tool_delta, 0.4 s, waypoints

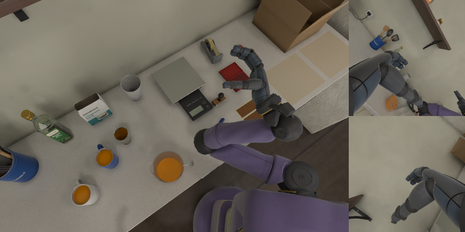R 144 448 305, -94 -14 30, 31 -7 95, 83, tips 17 -11 104, 26 92 107, 7 92 107. L -101 595 -219, 42 -11 90, 90 -9 -43, 83, tips 17 11 104, 26 -92 107, 7 -92 107. Camera 949, -1 93 36, 100 1 0

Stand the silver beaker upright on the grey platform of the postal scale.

R508501500 L508502502
